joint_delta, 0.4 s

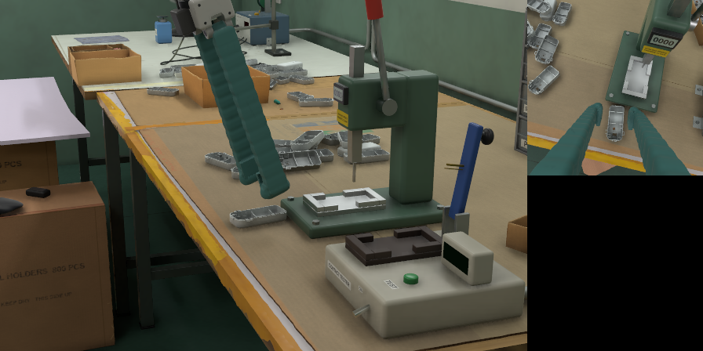R joints -16 25 93 -4 45 -169, 972 237 827, 31 3 -95, 13 -99 1, 60. Torso joints 170. Camera 605 -979 1220, 28 91 -30, 96 -29 -1

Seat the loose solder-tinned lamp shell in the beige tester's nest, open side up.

R501501505503491497500
